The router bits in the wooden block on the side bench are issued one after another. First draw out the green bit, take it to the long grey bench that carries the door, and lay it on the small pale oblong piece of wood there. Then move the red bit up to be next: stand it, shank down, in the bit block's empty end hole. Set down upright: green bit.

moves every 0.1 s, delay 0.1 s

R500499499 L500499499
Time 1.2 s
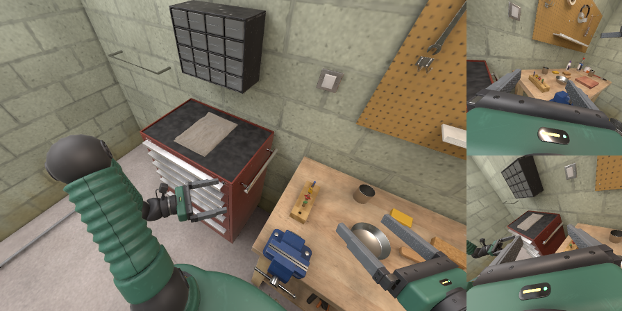C548 R577605295475532591597512523110e596591155 L496652339596507529529498404110e436570308

B495502500
B483506500
B468512500
B459516500
B457516500
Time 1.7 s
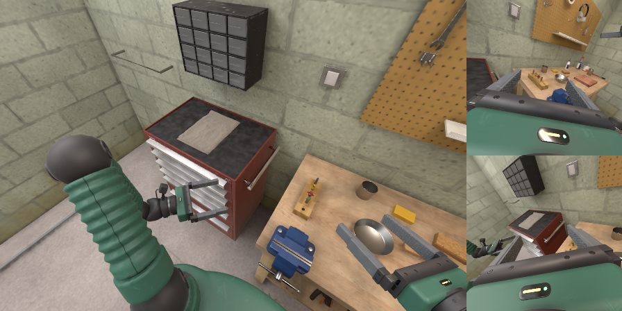C548 R576606295474532591596513523110e595591155 L495652338595508529529497404110e435570308

B464513500
B477508500
hold
hold
hold
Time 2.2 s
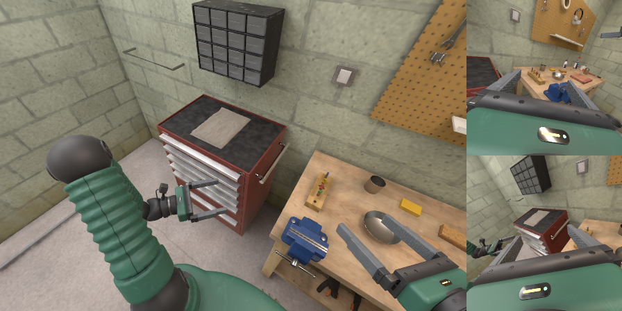C548 R577605295475532591597511523110e598591155 L497652339596506529529497404110e439570308

hold
hold
hold
hold
hold
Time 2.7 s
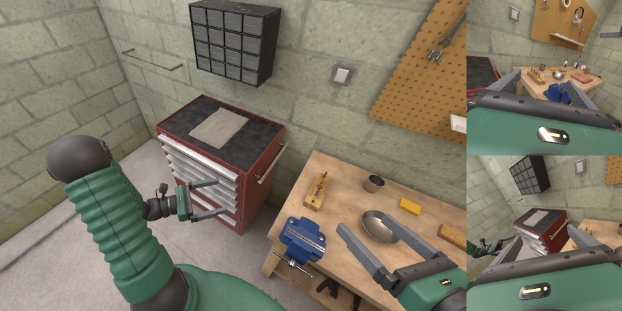C548 R577605295474531591597512523110e596591156 L496652339596507529529498404110e436570308

hold
hold
L506500500500499501460
L513503502499499502460
L525508506498497504460
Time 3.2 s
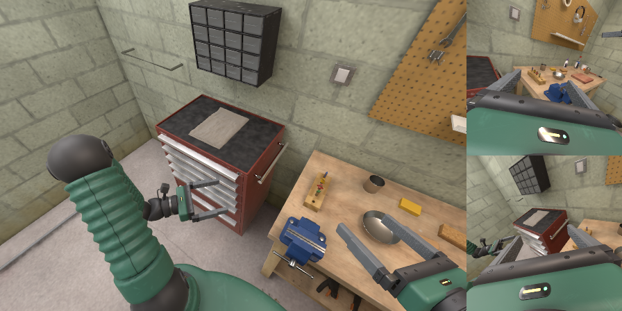C548 R577605295475532591597512523110e596591155 L498653340595508529530497405103e437570308

L536513509497496507460
L544516511496495508460
L548517512496495509471
L550518512496494509500
L550518512496494510500
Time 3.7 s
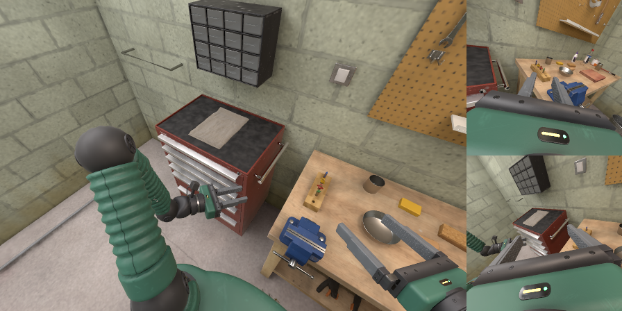C548 R577605295475532591597512523110e596591155 L519661346591521535537496407038e446569313

L550518512495494510500
L549518512495494509500
L549518512496494509500
L549517512496494510500
L549517512496494510500
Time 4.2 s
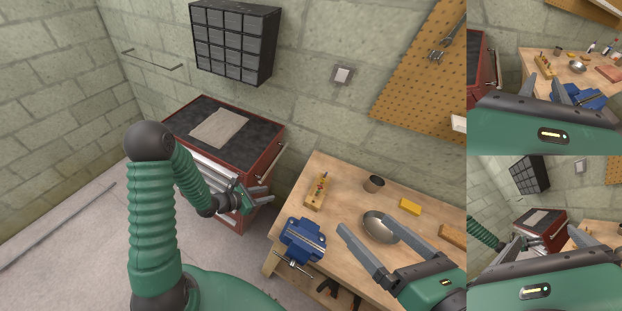C548 R577606295475532591597512523110e596591155 L544671353583538541546495411038e465570318

L548517512496494509500
L543515510496494508500
L537512508497495507500
L533512507497495507500e550500483
L532512508497495507500e567498466
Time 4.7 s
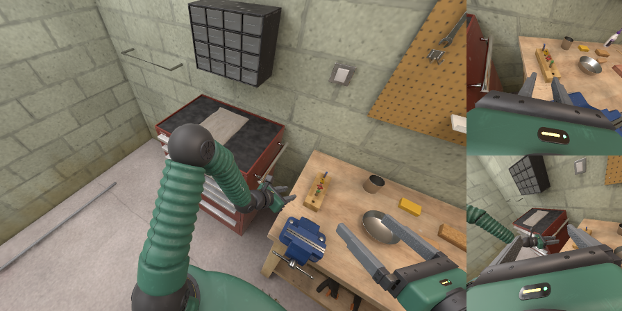C548 R576606295475532591597512523110e595591155 L567680358573552545554496416038e484573319

L534509509497496506500e570501457
L537509510497496506500e562508458
L541511511497495508500e555517462
L543513511497494508500e545522470
L538511510498494507500e534523480
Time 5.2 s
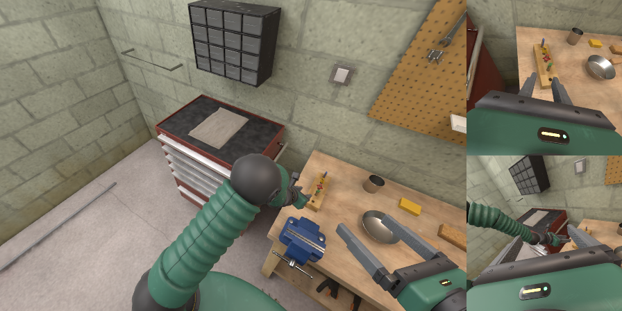C548 R576606295475532591597512523110e595591155 L586687364563564545560497420038e516576302

L529509509498495506500e523519490
L519505506499497504500
L510502504500498502500
L503500502500499501500
hold
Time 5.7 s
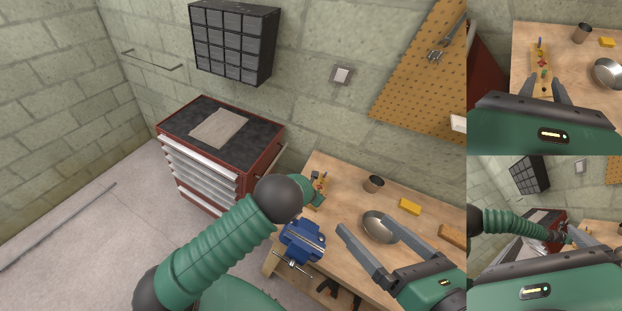C548 R576606295474532591597512523110e595591155 L598692367554570547565500424038e526585297

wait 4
L498497500
hold
hold
L498498500
hold
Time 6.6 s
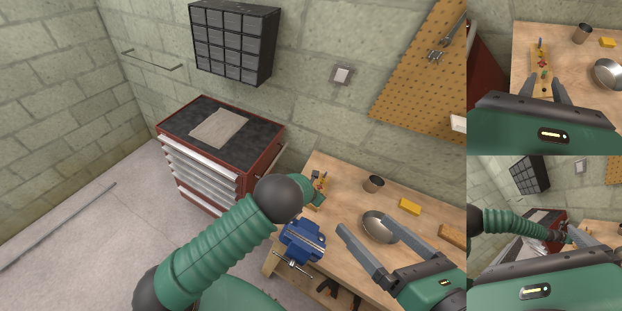C548 R576606295474532591597512523110e595591155 L598692367554570547565500424038e526585297

hold
L502502502
L505508505
L510516510e510522506
L515521514e513530507
L514520513e511529507
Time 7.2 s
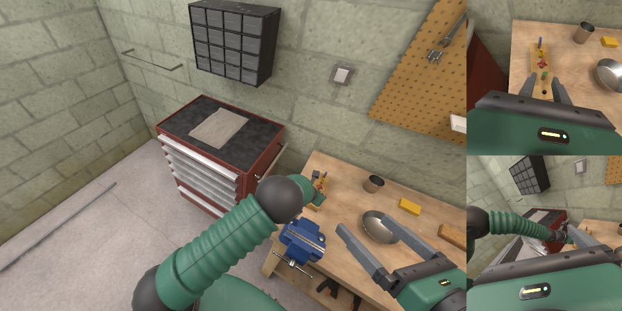C548 R576606295475532591597512523110e595591155 L601695370554570547565500424038e528589299

L510515510500500499500e507523507
L505508506
L501502503
L500499501
hold
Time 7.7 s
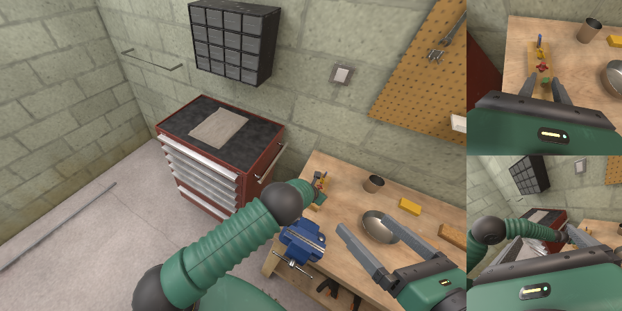C548 R576606295474532591597512523110e595591155 L606703374555570547565500424038e531599302

hold
hold
L499498499500500500462
L499498498
hold
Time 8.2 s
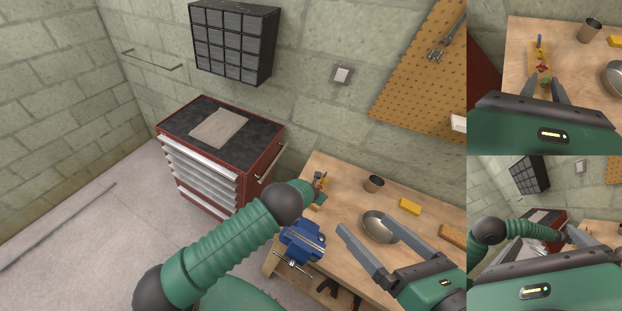C548 R576606295474532591597512523110e595591155 L606703374555570547565500424027e531599302

hold
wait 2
L499493500
L499488500
L498482500
L498478499e496487496
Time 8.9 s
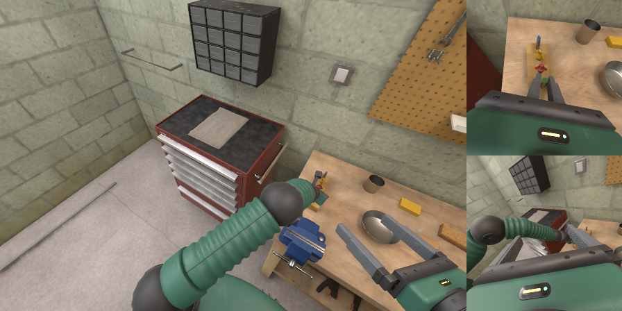C548 R576606295474532591597512523110e595591155 L606701374555570547565500424017e531598302

L499473499e495484495
L498469499e491481497
L489462499
L477460498
L464465496500500500500
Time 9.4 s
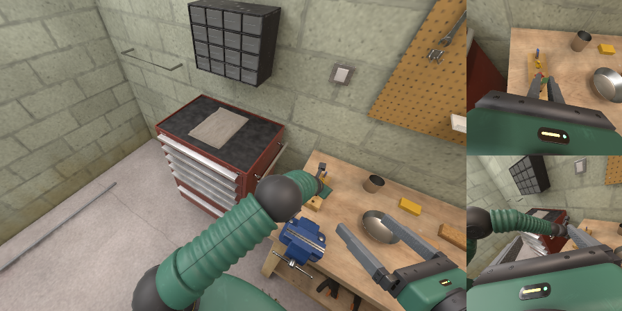C548 R576605295474532591597512523110e594591155 L605687374555569547565500424017e526587300

L454475495
L448481495500499500500
L447484495
L447484495
L448484495500499500500
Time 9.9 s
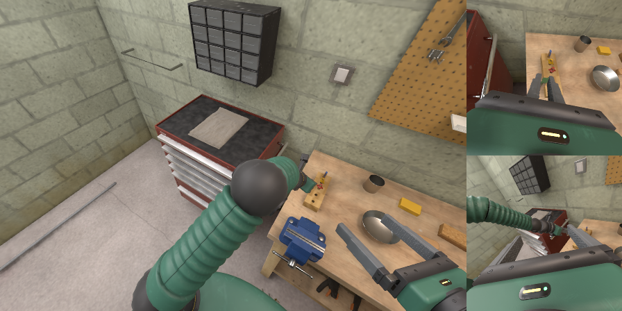C548 R576605295474532591597512523110e595591155 L583673372554569548566500425017e515570294

L448484495
L450485495
L458487495499499501500
L468490497
L479494498
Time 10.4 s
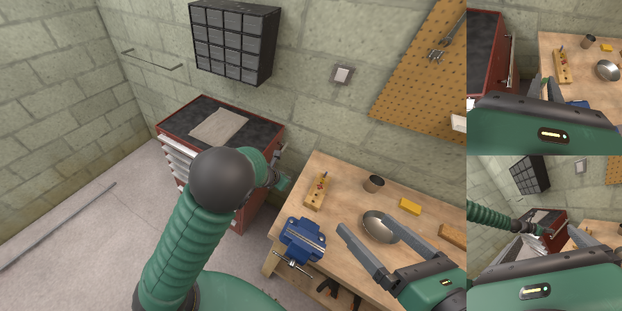C548 R576605295474532591597512523110e595591155 L558666369554569548567500426017e501559290

L488496499
L494497500
hold
hold
hold
B501501503
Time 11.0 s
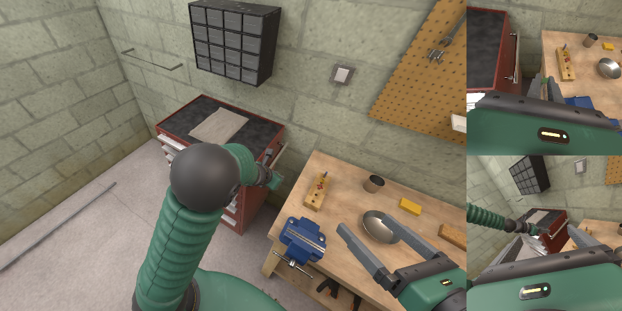C548 R576605295474532591597512523110e595591155 L553664368553570548567500426017e496557289

B501502508
B502503514
B503504519
B505505525
B505506531
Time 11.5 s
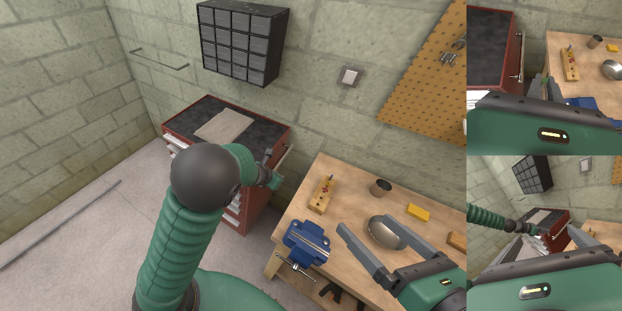C548 R576605295474531591597512523110e595591157 L552664369553570548567500426017e495557290

B506508536
B507509541
B508510546
B508511551
B509512556
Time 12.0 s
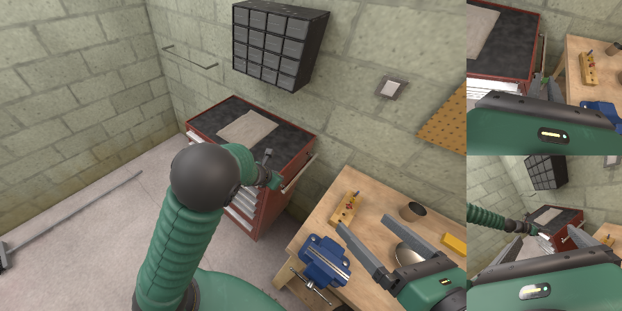C548 R576605295474532591597512523110e595591156 L552664369553570548567500426017e496557290

B510512560
B510513564
B510514568
B511515571
B512516574
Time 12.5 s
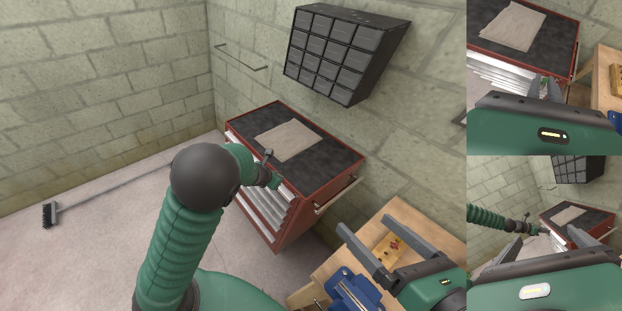C548 R576605295474532591597512523110e595591155 L552664368553570548567500426017e496557289

B513517577
B513517579
B513518581
B513518583
B513518585
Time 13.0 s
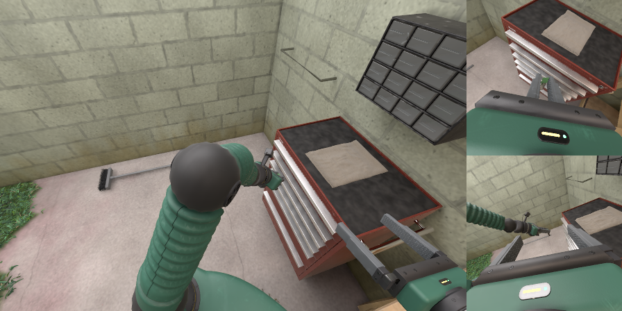C548 R576605295474532591597512523110e595591155 L552665368553570548567500426017e496557289

B513518585
B513519585
B513519586
B513518586
B513518585
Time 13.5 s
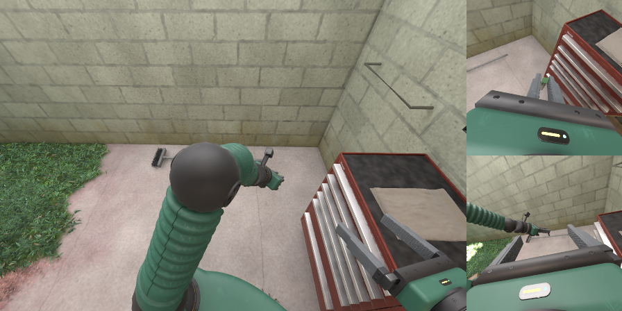C548 R576605295474532591597512523110e595591155 L552664368553570548567500426017e496557289

B513518583
B513518582
B513517580
B512517578
B512516575
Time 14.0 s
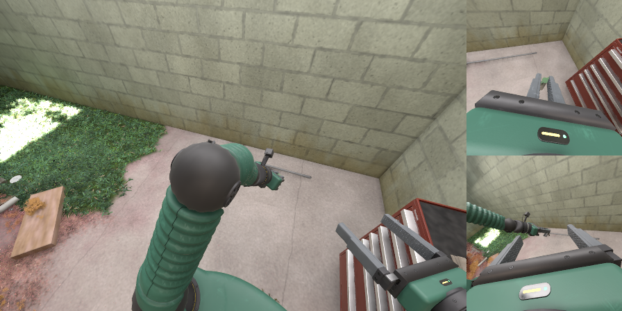C548 R576605295474532591597512523110e595591155 L552664368553570548567500426017e496557289

B512515572
B511514569
B510514566
B510513562
B509512557
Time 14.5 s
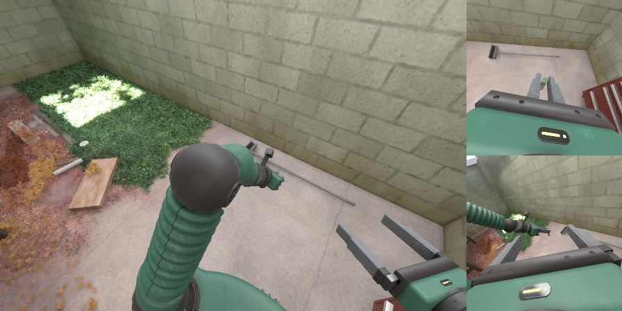C548 R576605295474532591597512523110e595591155 L552664368553570548567500426017e496557289

B509512553
B508511548
B507509543
B506508538
B506507533
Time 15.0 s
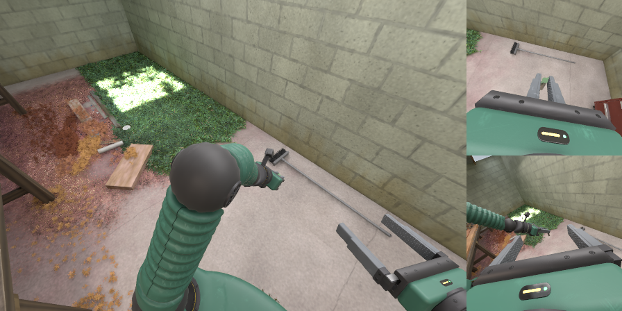C548 R576605295474532591597512523110e595591154 L553664368553570548567500426017e497557288

B505505528
B503504522
B502503516
B502502511
hold
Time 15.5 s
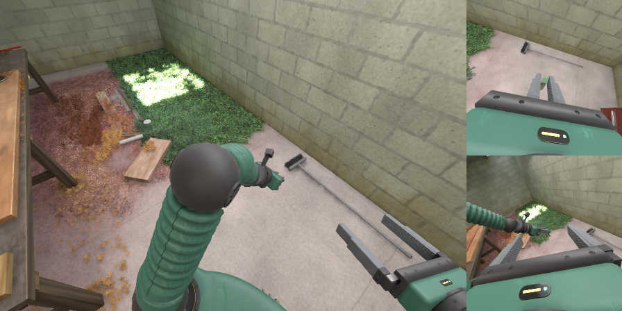C548 R576605295474532591597512523110e595591154 L553664368553570548567500426017e497557289

hold
hold
hold
hold
hold
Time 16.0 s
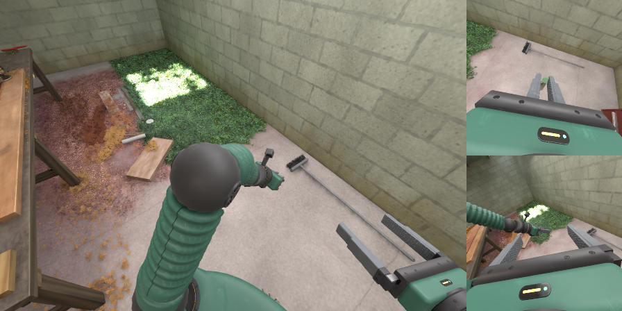C548 R576605295474532591597512523110e595591155 L553664368553570548567500426017e496557289

hold
B501500501
B504500502
B509499504
B513499505
B516499507
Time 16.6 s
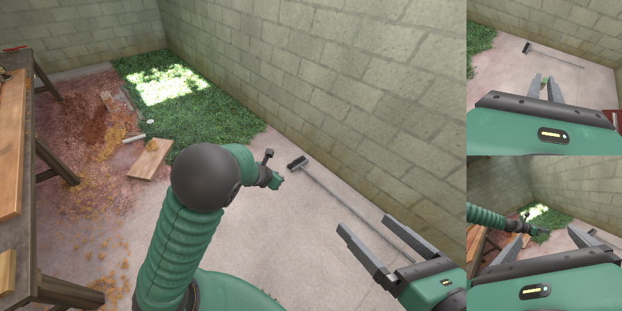C548 R577605295475531591597512523110e596591156 L553664369553570548567500426017e497557290

B520499509
B524499511
B527499512
B530499513
B534499515
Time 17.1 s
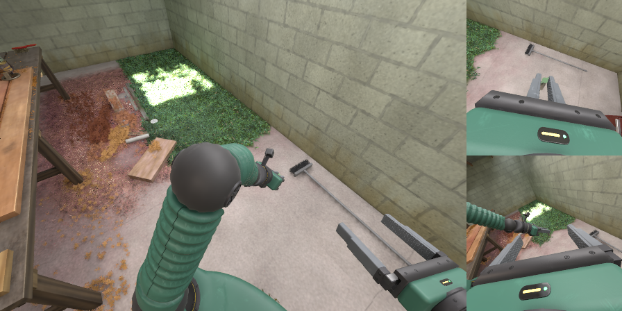C548 R577605295474531591597512523110e595591156 L553664369553570548567500426017e497557290

B538498517
B541498518
B544498520
B547499521
B550498522
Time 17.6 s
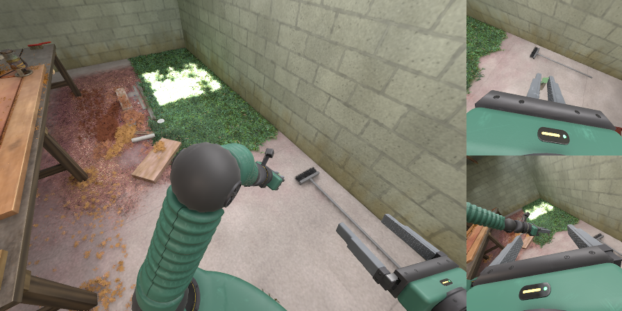C548 R577605295474532591597512523110e597591158 L553664368553570548567500426017e498557291

B553498524
B556498525
B558498526
B561498527
B563498528
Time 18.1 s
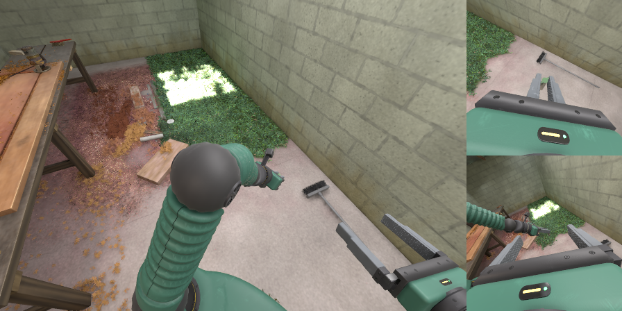C548 R576605295474532591597512523110e595591156 L553664369553570548567500426017e496557290

B565498529
B567498530
B569498530
B570498531
B571498532
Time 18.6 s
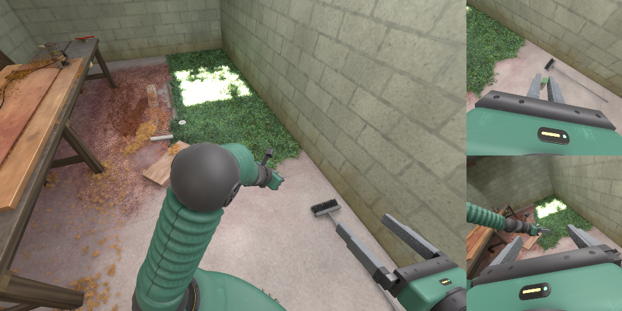C548 R576605295474532591597512523110e595591156 L552664369553570548567500426017e496557290

B573498533
B574498533
B575498533
B575499533
B576499534
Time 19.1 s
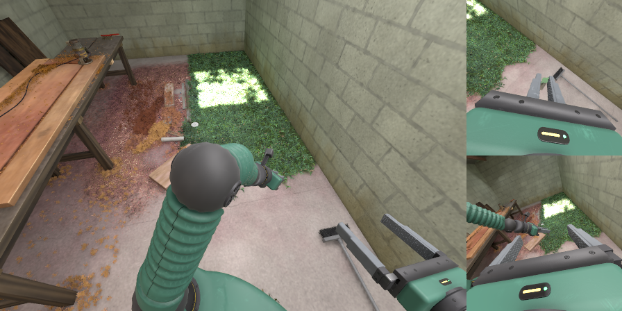C548 R576605295474532591597512523110e595591156 L552664369553570548567500426017e496557290

B576498534
B576498534
B575498534
B575498533
B575498533
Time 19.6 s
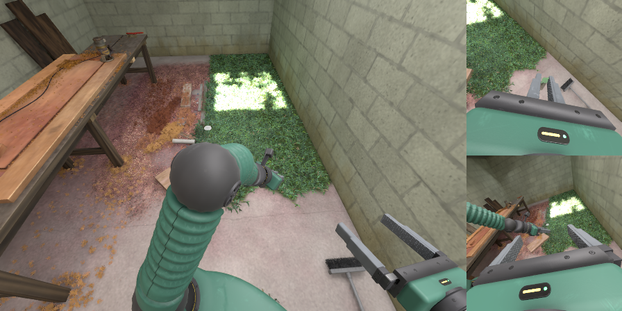C548 R576605295474532591597512523110e595591155 L552664368553570548567500426017e496557289

B575498533
B574498533
B572498532
B571498532
B569498531
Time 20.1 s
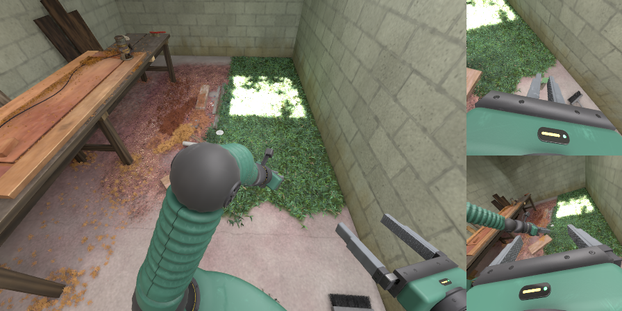C548 R576605295474532591597512523110e594591155 L552665368553570548567500426017e496557289

B568498530
B566498530
B564498529
B562498527
B560498526
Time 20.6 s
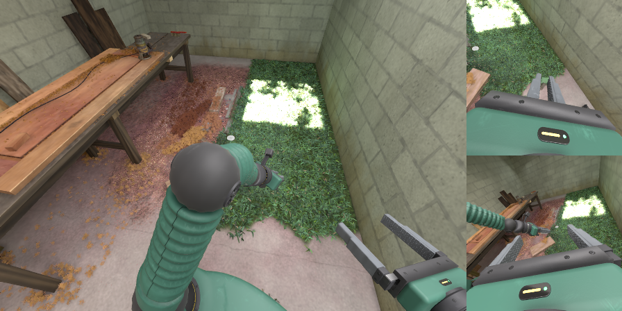C548 R576605295474532591597512523110e595591155 L552664368553570548567500426017e496557289

B557498526
B554499525
B552499523
B549498521
B546498520
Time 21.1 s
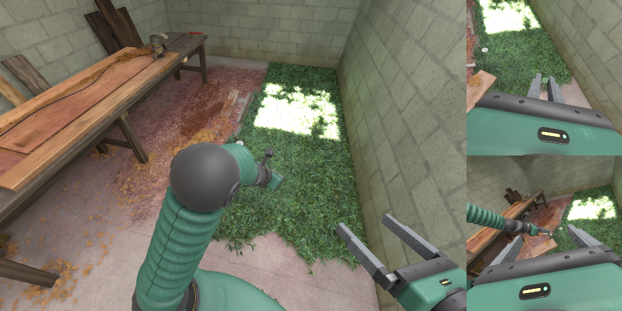C548 R576605295474532591597512523110e595591155 L552664368553570548567500426017e496557289

B543498519
B539498518
B536499517
B533499515
B529499513
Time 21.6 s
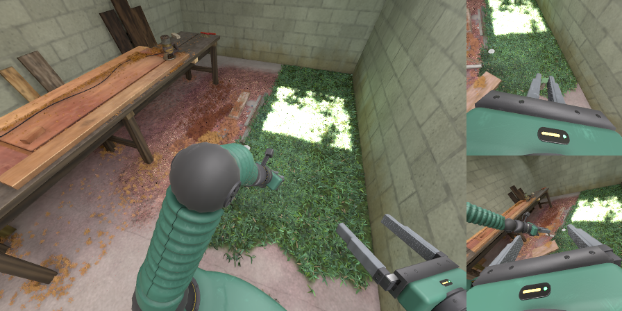C548 R576605295474532591597512523110e594591155 L552664368553570548567500426017e496557289

B525499511
B522499510
B519499508
B515499506
B510499505
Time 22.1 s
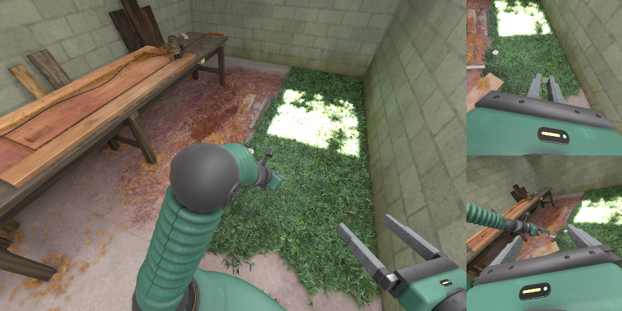C548 R576605295474532591597512523110e595591154 L552664368553570548567500426017e496557289

B506499503
B503500501
B502500500
B504500501
B508500501
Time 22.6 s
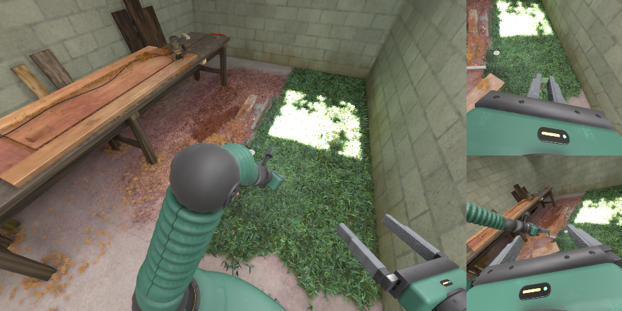C548 R576605295474531591597512523110e595591155 L552664368553570548567500426017e496557289

B511501501
B515500501
B519500502
B522500502
B525500502
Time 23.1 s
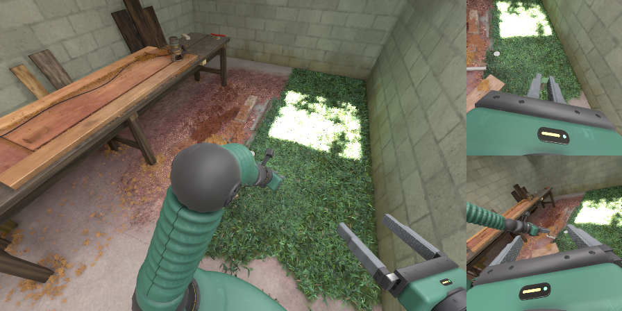C548 R577605295474532591597512523110e596591155 L553664368553570548567500426017e497557289

B528500502
B532500503
B535501503
B538501503
B541500504
